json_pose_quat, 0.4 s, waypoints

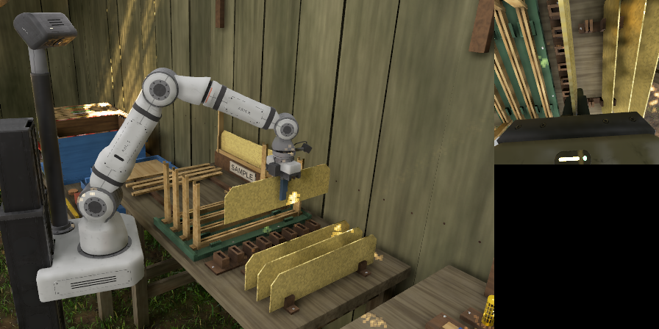R 592 -167 209, 1 0 -100, 28 -96 0, 2. Base. Camera 65 -1247 748, 33 88 -34, 94 -34 3
{"arm": {"position": [0.592, -0.167, 0.209], "rotation": [0.002, 0.990, 0.140, 0.003], "gripper": 0.002}, "base": [0.000, 0.000, 0.000]}

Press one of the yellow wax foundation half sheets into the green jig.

{"arm": {"position": [0.563, -0.068, 0.319], "rotation": [0.000, 0.990, 0.140, 0.002], "gripper": 0.000}}
